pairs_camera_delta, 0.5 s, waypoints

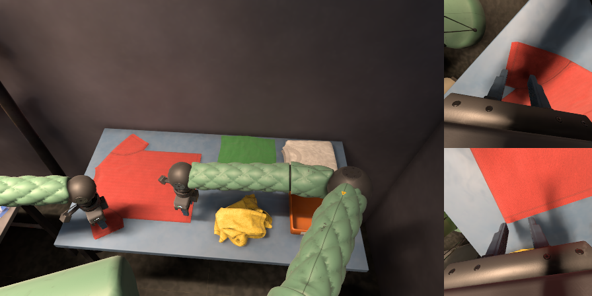R -127 220 1162, 1 63 77, 20 -76 62, 38. L -433 260 1127, 1 64 77, -50 -67 56, 39. Base. Camera 1097, -1 -63 -77

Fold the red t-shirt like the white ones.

R: position x=-10 y=+21 z=-6 rotation rx=-0.1 ry=-3.9 rz=-4.8 grip=-3 | L: position x=+8 y=+16 z=+5 rotation rx=-0.1 ry=+2.5 rz=+3.0 grip=-3 | base forward=+0 left=+0 turn_left=+0.0
